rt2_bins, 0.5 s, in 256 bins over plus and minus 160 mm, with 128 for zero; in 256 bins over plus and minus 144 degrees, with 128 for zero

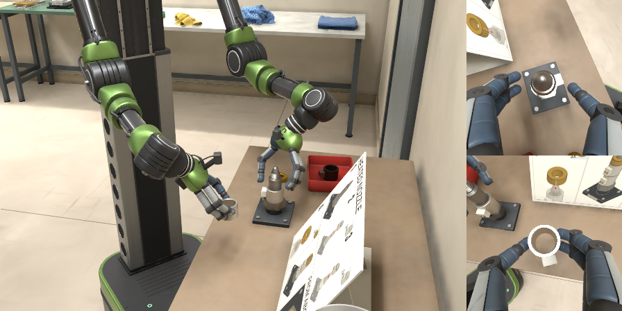R 675 -98 121, 35 54 -77, 84 -55 0, 38, tips 0 -28 145, 12 27 145, -12 27 145. L 616 94 103, 27 -49 -83, -92 -38 -8, 74, tips 0 47 145, 12 -45 147, -12 -44 146. Base. Camera 1539 -620 765, -76 47 -45, 54 84 -1

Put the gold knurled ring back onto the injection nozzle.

0 112 179 153 128 129 119 208 128 128 128 128 128 128 128 128 128 104 148 153 129 133 151 104 128 128 128 128 128 128 128 128 128 128 128 128
